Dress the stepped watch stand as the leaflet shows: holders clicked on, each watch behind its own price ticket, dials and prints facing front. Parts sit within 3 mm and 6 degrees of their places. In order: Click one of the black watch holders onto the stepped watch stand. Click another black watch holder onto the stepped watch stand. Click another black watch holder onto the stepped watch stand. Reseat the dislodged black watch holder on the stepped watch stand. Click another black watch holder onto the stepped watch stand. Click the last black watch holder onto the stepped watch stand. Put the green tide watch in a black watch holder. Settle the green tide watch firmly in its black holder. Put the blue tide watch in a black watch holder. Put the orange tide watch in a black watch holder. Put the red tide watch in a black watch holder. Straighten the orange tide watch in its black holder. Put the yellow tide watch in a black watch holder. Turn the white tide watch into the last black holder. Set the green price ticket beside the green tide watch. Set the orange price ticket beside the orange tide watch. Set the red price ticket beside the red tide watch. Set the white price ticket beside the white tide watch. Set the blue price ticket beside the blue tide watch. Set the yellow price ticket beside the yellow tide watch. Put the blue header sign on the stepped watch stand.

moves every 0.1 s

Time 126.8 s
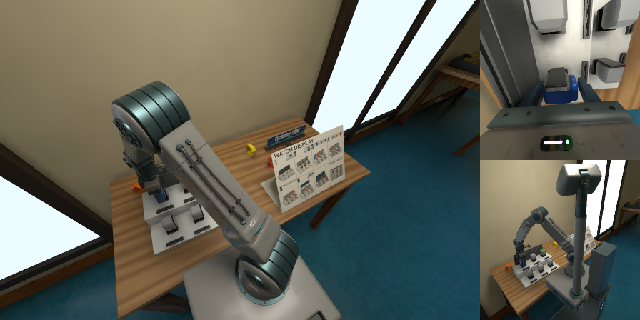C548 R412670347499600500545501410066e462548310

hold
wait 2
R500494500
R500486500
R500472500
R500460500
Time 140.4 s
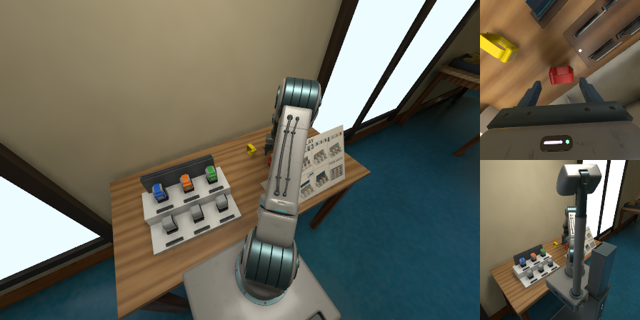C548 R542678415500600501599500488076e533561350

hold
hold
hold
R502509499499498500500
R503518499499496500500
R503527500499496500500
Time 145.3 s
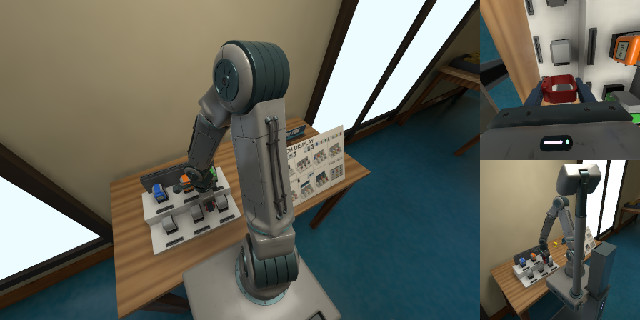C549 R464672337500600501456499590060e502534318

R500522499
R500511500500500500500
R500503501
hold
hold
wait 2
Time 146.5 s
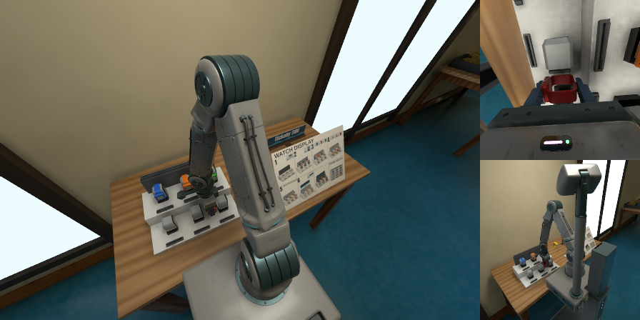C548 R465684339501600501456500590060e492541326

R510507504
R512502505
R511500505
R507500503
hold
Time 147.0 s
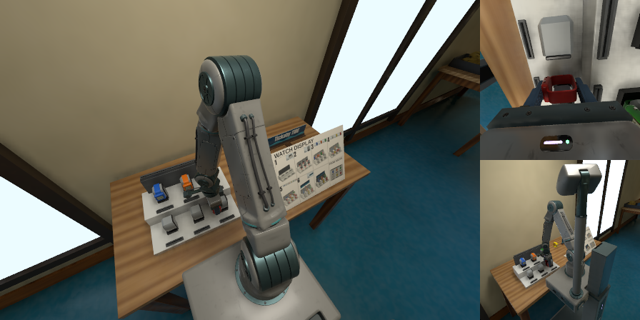C548 R469685341501600501456500590060e493542328

R500500500
hold
hold
R501500501
R503500501500499500500
R506500503
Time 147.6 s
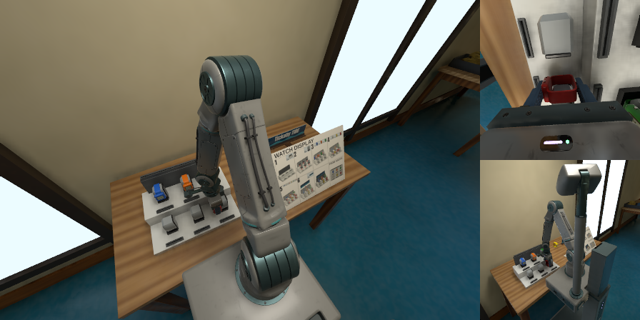C548 R470685341501600501456500590060e493542328

R509500504
R511500505
R512500505
R511500505
R509500504
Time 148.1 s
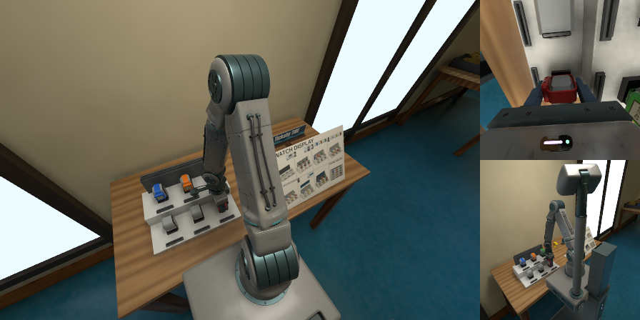C548 R475685344501600501456500590060e497542329

hold
hold
hold
R500500500500500500510
R501500500500500500506
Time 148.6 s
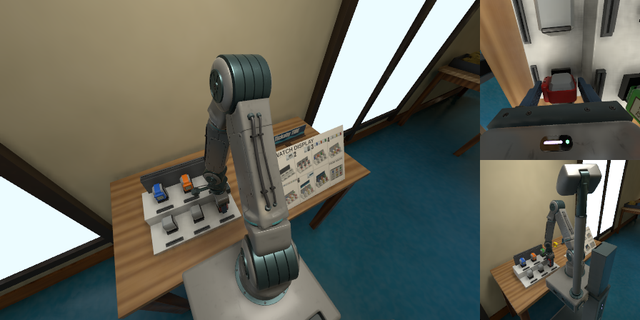C548 R476685344501600501455500590068e498542330

hold
hold
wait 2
R500494500
R500486500
R499473501
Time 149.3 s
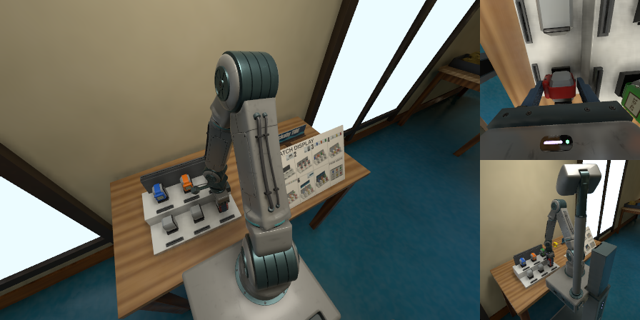C548 R476681344501600501455500590066e500540328

R497462501
R490455505
R480455509
R466464515
R454473520
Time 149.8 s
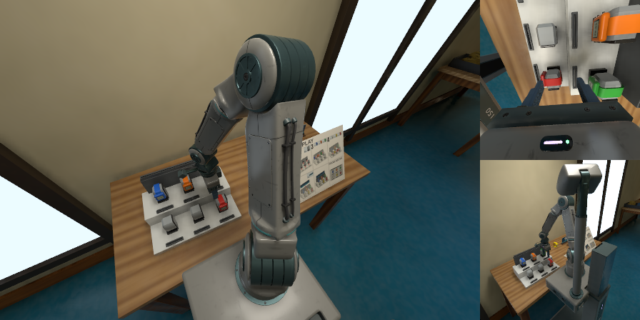C548 R466661349501600501455499590066e510532316

R445481523499500501500e487511520
R442485525
R447488523
R455491519
R469493513
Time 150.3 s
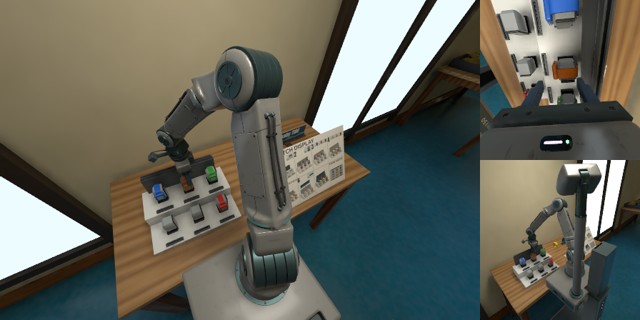C548 R440654359500600500456500590066e502539326

R482496508
R492498503
hold
R500500500
hold
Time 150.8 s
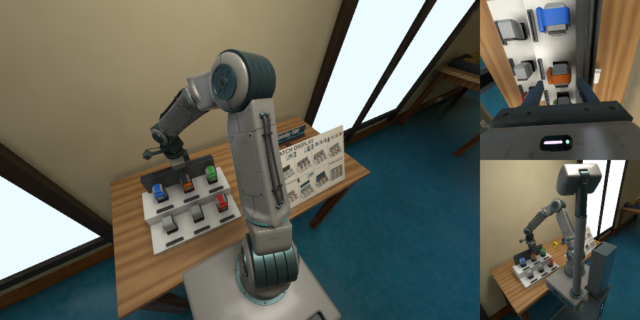C548 R437653360500600500456500590066e499540328

hold
hold
R501507499500500501500
R501515499
R501520499
R500521500
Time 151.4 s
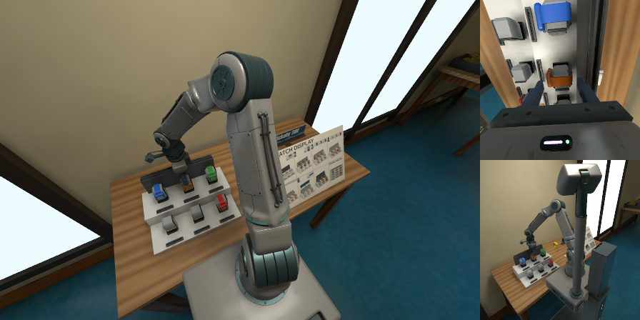C548 R437658360499600500456499590066e498542330

R500523500
R500523500
R500521500
R500516500
R500510500
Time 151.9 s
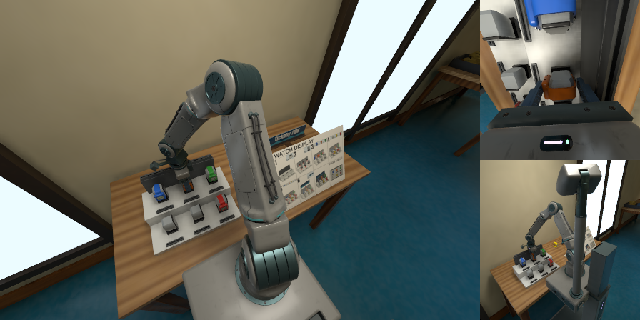C548 R437669360499600500456499590066e494547335

hold
R500501501
hold
R500500500500501500483
R500500500
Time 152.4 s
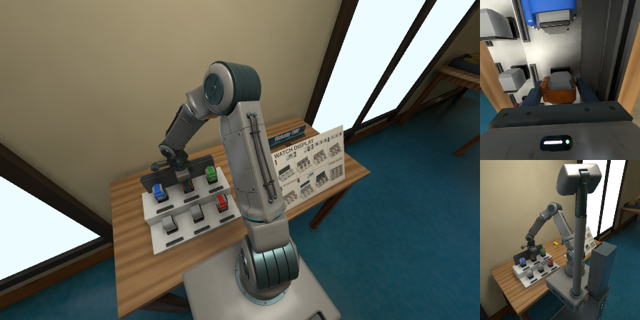C548 R437670360499600500456499590060e493547335

R500500500500500500500
hold
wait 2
R499500499
R498499499
hold
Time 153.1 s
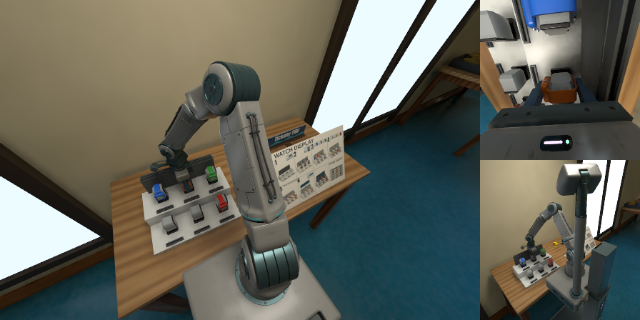C548 R436670360499600500456499590060e493547335

hold
R500500500
hold
R500500500500500500510
R500500500500500500506
hold
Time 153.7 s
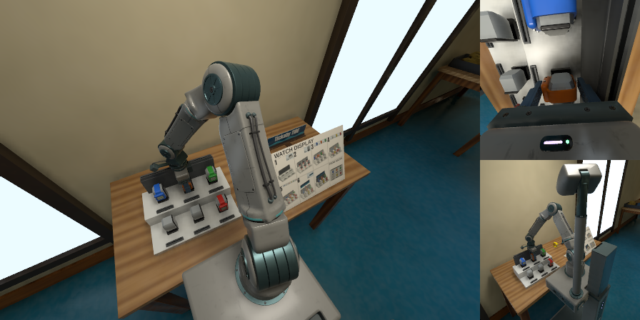C548 R436670360499600500456499590066e493548335

hold
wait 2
R500494500
R500487500
R500473500
R501461500
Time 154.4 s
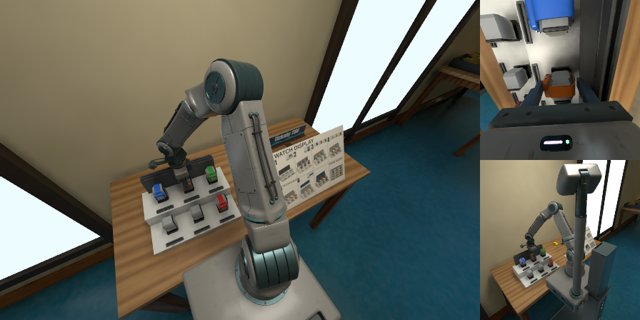C548 R436665359499600500456499590066e495545333

R503451502
R506450505
R513461513500499500500
R522477523500498500500
R533496533e521503509
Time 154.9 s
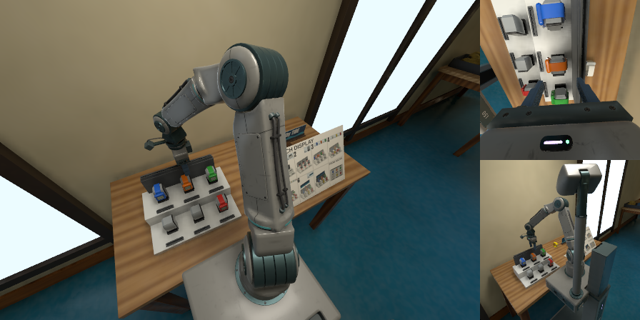C548 R442644365499600501455499589066e504537324

R540509540499498500510e522509517
R543517543500497500500e521514522
R543520545500497500500
R543522544500497500500
R544524544500497499500
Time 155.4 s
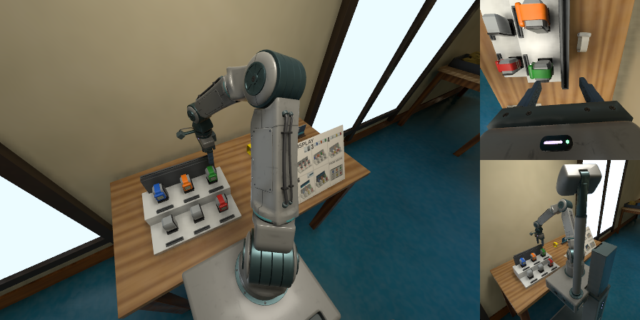C548 R462651387499600500451499587076e515544335

R543524543501497499500
R543523543501497500500
R543523543501497500500
R543524543500497500500
R542524543500497500500
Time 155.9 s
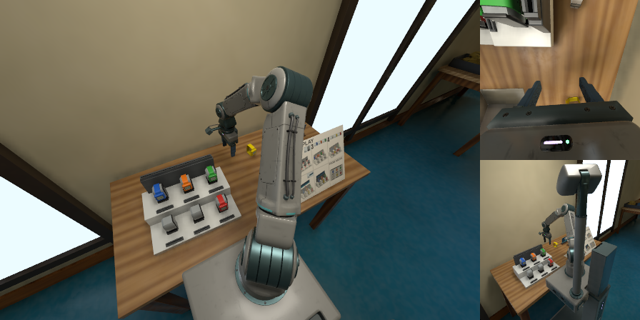C548 R484663409499600500446500584076e525556347

R542524544501497500500
R543524543
R542523542501498500500
R537520537500497499500
R531517531
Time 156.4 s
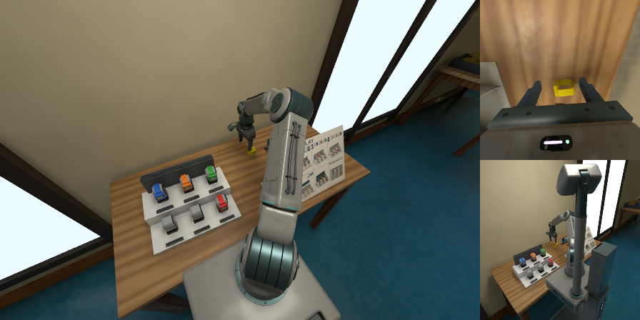C549 R505675431500600500442500582076e533574358

R520512521501499500500
R512506513
R505502506
hold
hold
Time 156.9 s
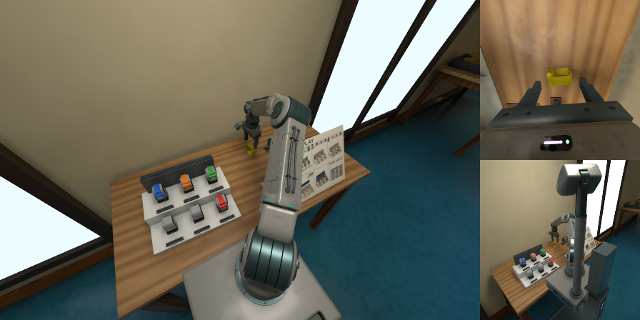C548 R511679437500600501441499581076e535581361

hold
hold
hold
R501509501500498500500
R502518502500497499500
R502527502
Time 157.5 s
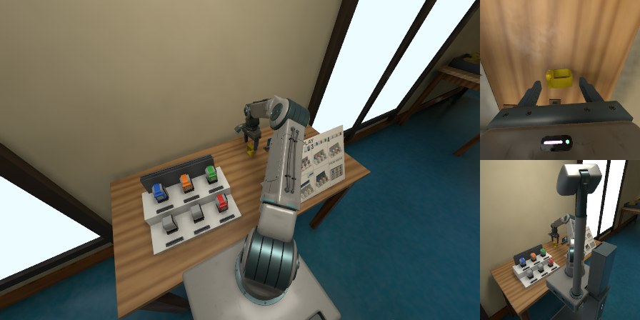C548 R511683438500600501439500580076e534583362

R500529501
R500528499
R500523500
R500515500
R500508500
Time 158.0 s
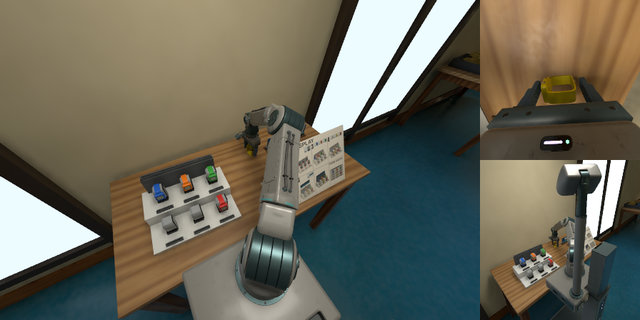C549 R511695438500600501439500579076e533591365

hold
hold
R500500500500500500473
hold
hold
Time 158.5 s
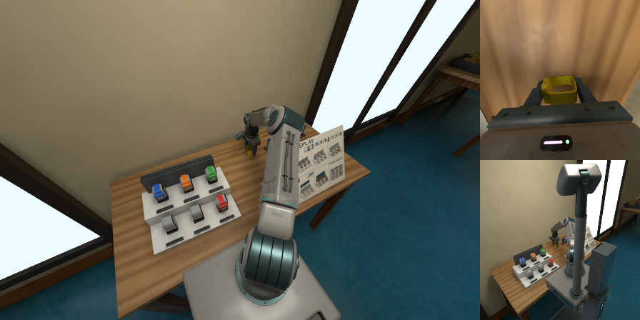C548 R511695438500600501439500580060e533591365

hold
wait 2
R499495499e504498498
R498488497
R495477491
R490468484500501500500
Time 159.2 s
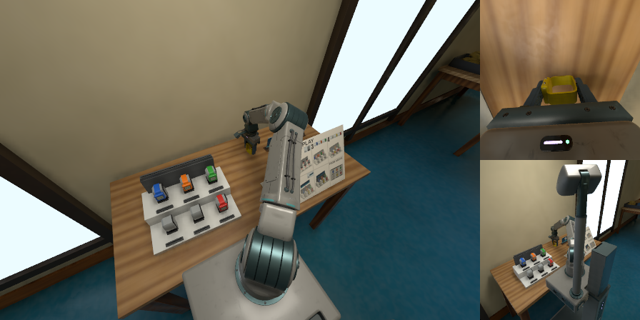C549 R510689435500600501439499580060e534587364

R482461474
R477458465499502501500
R473457459499502501500
R472458456499502500500
R471459456499502500500
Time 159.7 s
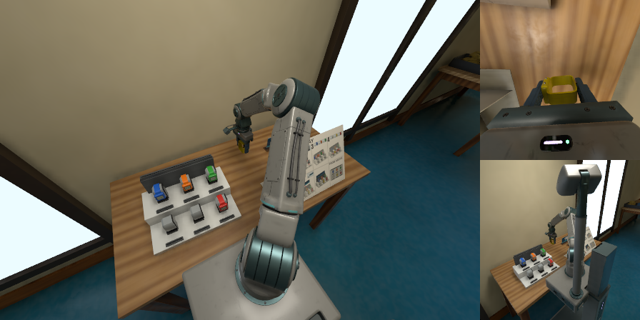C548 R498668417500600501442499581060e532564352

R470460456499502500500
R470460456499502500500
R470459455499502500500
R470459455500503500500
R470460456
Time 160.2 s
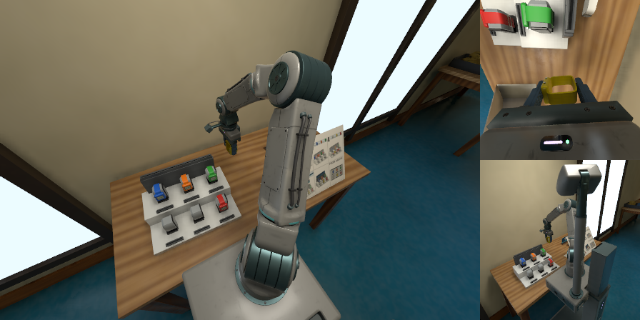C548 R483648394500600502446499584060e526543333

R469466455499502500500
R468473454499502500500e488477466
R467486451499503501500
R466496449499503501500
R465506447499503500500
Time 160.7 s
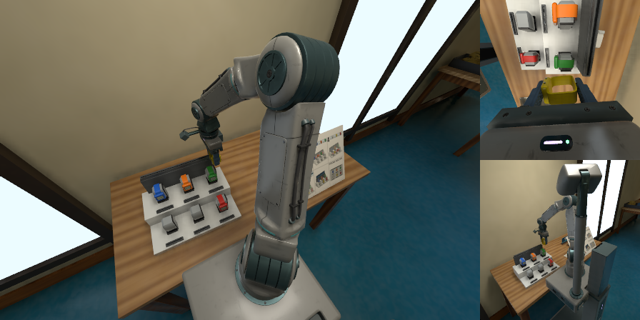C548 R467639369500600501449499586060e518532316

R464511447500502500500
R464514447500502500500
R464515447499502501500
R464518447499503501500
R466521448
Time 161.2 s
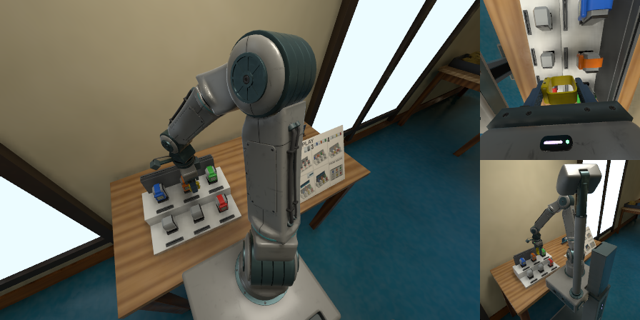C548 R449648341499600500453499588060e509530310

R469527453500502500500
R473533459500502500500
R479541469
R486546480
R493543490500501501500
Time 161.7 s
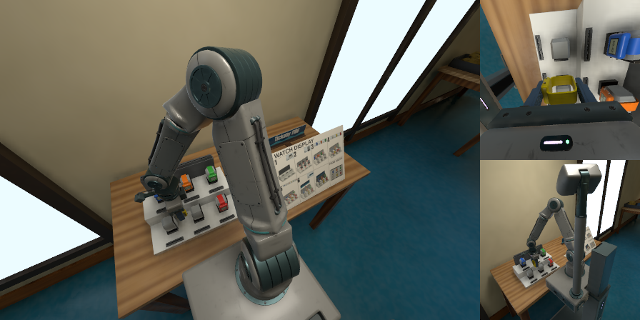C548 R439667324500600500455500589060e492536317

R498535496
R500522499
R501512500500500500500
hold
hold
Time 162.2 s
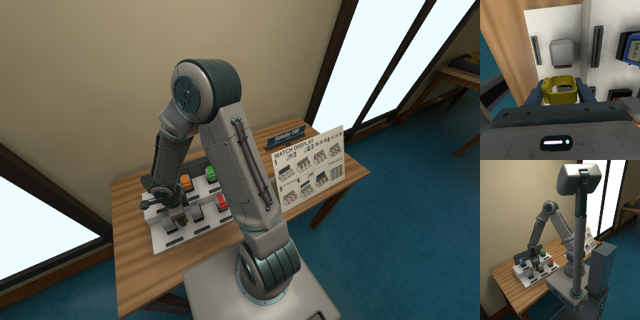C548 R438676324499600500456499590060e484541321

hold
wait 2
R498509502500500499500
R497517503500500498500
R498521503
R502518503
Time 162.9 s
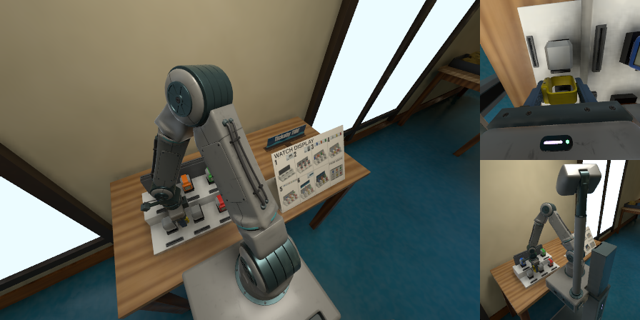C549 R438680325501600500456500590060e479545323

R508512503
R511507505
R512502506
R513500506
R513500506
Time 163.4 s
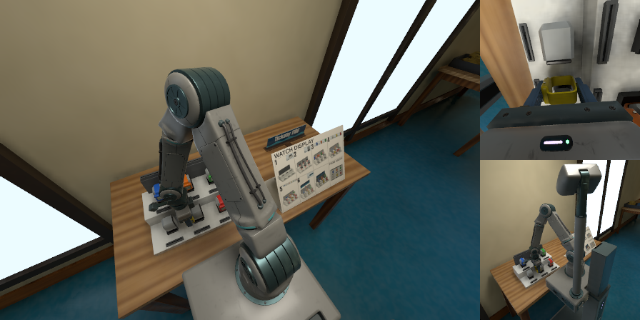C548 R442685328501600500456500590060e479546325

R513500506
R513500506
R512499506
R510500504
R508500503
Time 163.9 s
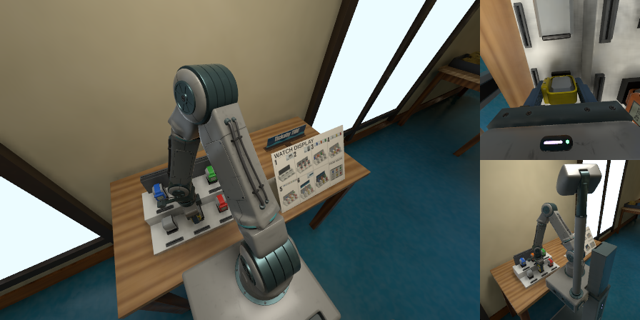C548 R449685331501600500456500590060e482545326

hold
hold
hold
hold
R500500500500500500510
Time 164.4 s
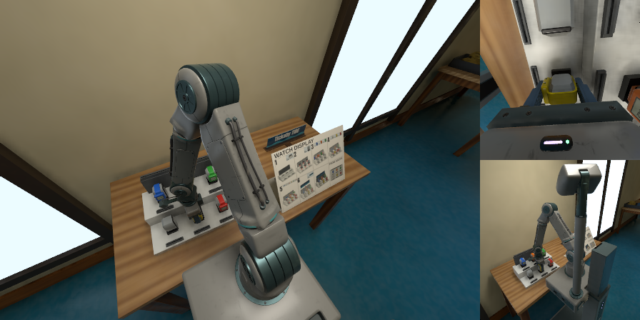C548 R450685331501600500456500590061e483545326

R500500500500500500506
hold
hold
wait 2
R500495500
R500488500
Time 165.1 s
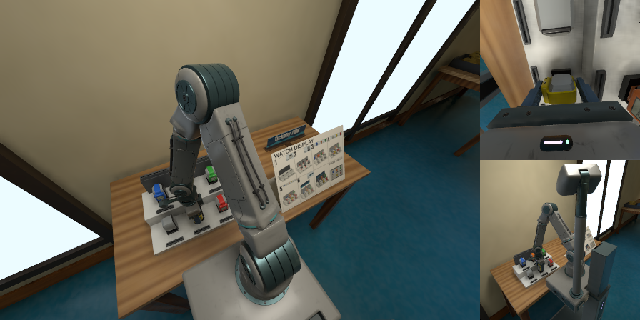C548 R450685331501600500456500590066e483544326

R500475501
R500463502500499500500
R499452506500496500500
R497447512500492500500
R494450523500484500500e535488489
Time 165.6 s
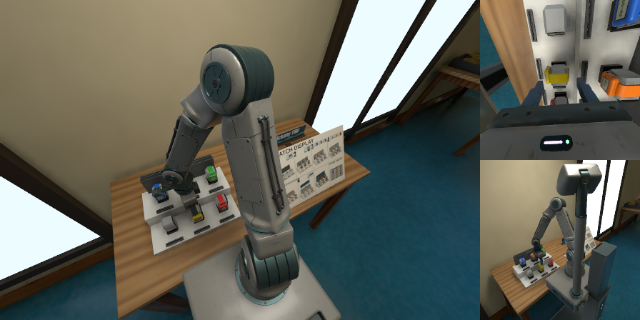C548 R449665333501600501451499587066e499535319

R492458534499476500500e528497502
R490467546499469500500e521507517
R487474553499465500510
R486480556500462500500
R486484558500460500500
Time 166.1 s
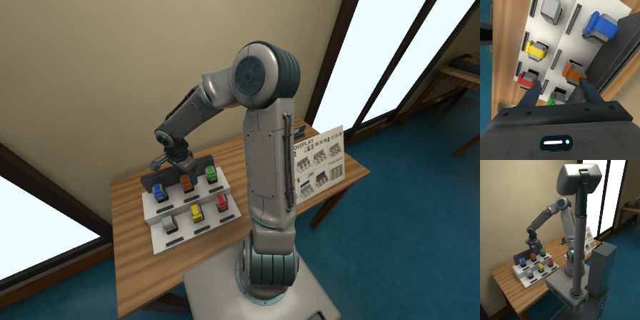C548 R443648356500600501413500550076e509538327

R487486558500460500500
R487488556500462500500
R488499551500466501500
R489512543500470501500
R492530534500476500500
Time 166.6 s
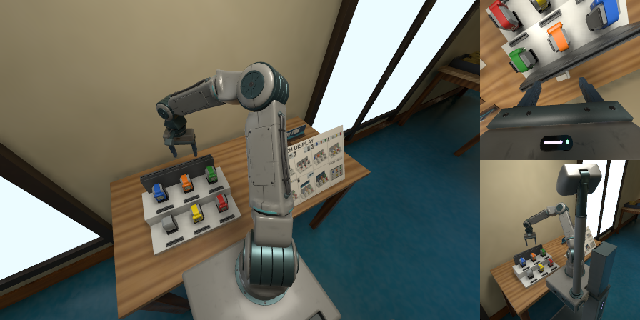C548 R437645382500600500401500489076e510554346

R494544525501482500500
R495555518501487500500
R496557515501490501500e492537524
R497552512500491501500
R498543510500493500500
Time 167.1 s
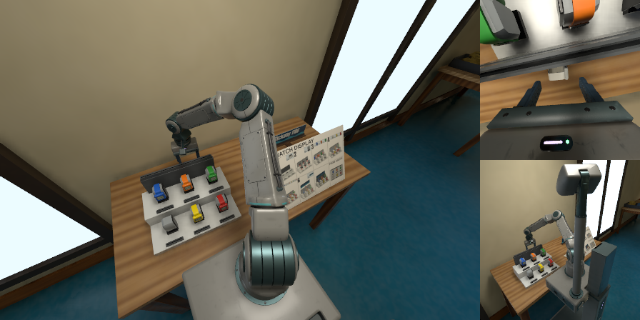C549 R434671392500600500406500465076e506572358

R498528506501496500500
R499516503501498500500
R500506501
hold
R500500500
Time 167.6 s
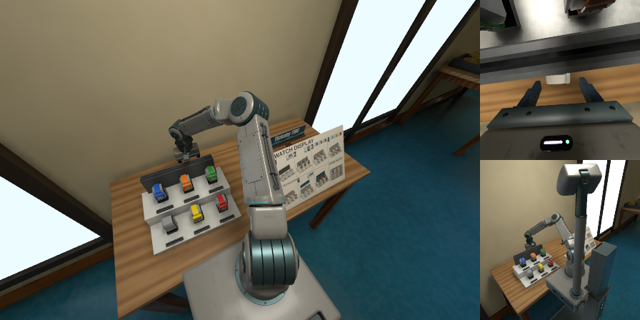C548 R434679394500600500408500461076e503578361

hold
hold
hold
R502507500500502501500
R505515501500504501500
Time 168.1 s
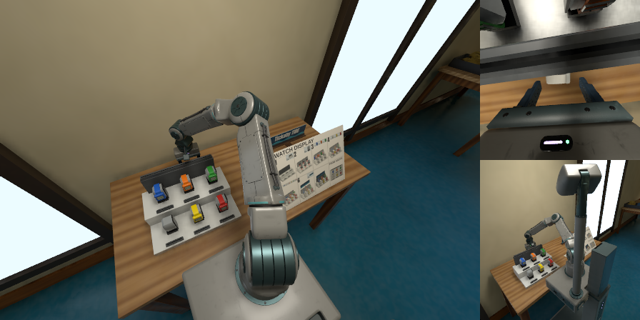C548 R434680394500600501407500462076e504578361

R505524502
R502528501
R500528500
R500523500
R500515500500500500500
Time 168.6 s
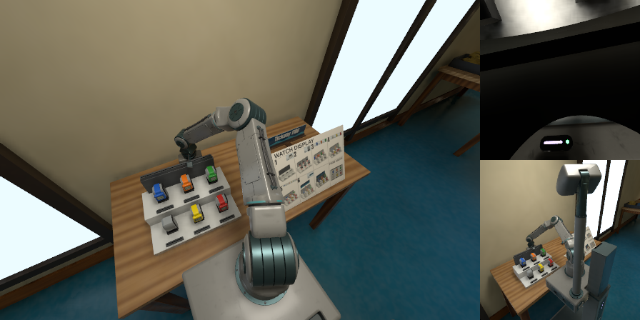C548 R435692395499600500406499465076e502585364

R500508500
hold
R500501500
R500500500500500500473
hold
